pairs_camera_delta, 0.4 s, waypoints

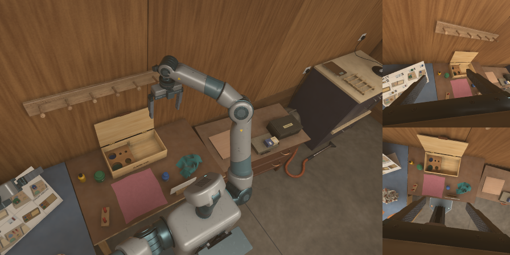R -127 -79 1155, -14 62 77, 84 -33 42, 128. L -621 190 891, -10 -16 98, 89 -46 1, 128. Base. Camera 1537, 14 -62 -77

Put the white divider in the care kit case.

R: position x=-1 y=+0 z=+1 rotation rx=+0.1 ry=+0.0 rz=+0.0 | L: position x=+19 y=+33 z=+164 rotation rx=-1.3 ry=+18.1 rz=+2.5 | base forward=+0 left=+0 turn_left=+0.0
